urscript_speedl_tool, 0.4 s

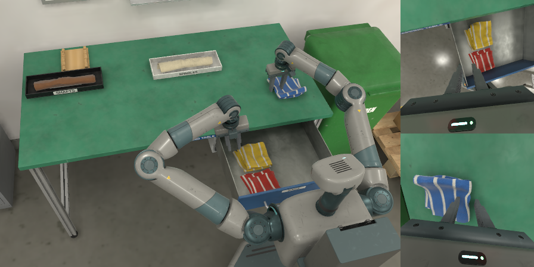R 438 1304 1287, 7 99 11, -97 10 -24, 43. L 198 1234 874, 20 98 5, 97 -20 15, 28. Base. Camera 2195, 4 80 60, 100 -5 0

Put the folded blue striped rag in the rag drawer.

speedl(in_tool([0.001, -0.004, 0.019, -0.05, 0.01, 0.00]), a=5) # right
rq_move(175) # right
speedl(in_tool([0.000, 0.000, 0.000, 0.00, 0.00, 0.00]), a=5) # left
rq_move(198) # left
set_base([0.000, 0.000, 0.000])
